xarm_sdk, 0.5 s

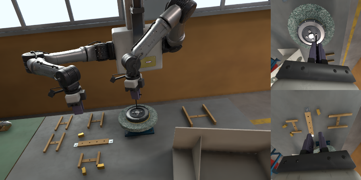R 450 -350 180, 0 0 -100, -100 0 0, 19. L 415 -77 187, 2 4 -100, -86 50 0, 5. Base. Camera 1127 -141 627, -87 8 -49, 14 99 -9
right.set_servo_cartesian([450.2, -349.6, 180.5, -180.0, -0.1, -90.0])
right.set_gripper_position(170)
left.set_servo_cartesian([415.0, -77.4, 186.7, 180.0, 2.6, -120.3])
left.set_gripper_position(41)
base.move(0.0, 0.0, 0.0)

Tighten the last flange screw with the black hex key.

right.set_servo_cartesian([450.0, -349.5, 180.3, -180.0, -0.1, -90.1])
left.set_servo_cartesian([414.5, -77.1, 179.9, 180.0, 2.7, -124.8])
left.set_gripper_position(0)
base.move(0.0, 0.1, 0.0)
